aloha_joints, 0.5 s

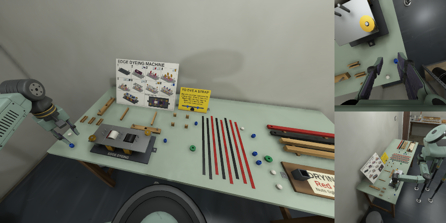R joints -91 98 82 92 82 98 128, 609 381 101, 0 -1 -100, -77 64 0, 37. Torso joints 620. Base. Camera 237 -12 554, 71 -11 -70, -15 -99 0
[-1.594, 1.702, 1.425, 1.599, 1.426, 1.714, 2.233, 0.31, 0.620, 0.000, 0.000, 0.000]

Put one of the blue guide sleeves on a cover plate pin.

[-1.571, 1.668, 1.494, 1.485, 1.482, 1.658, 1.997, 0.31, 0.620, 0.000, 0.000, 0.000]
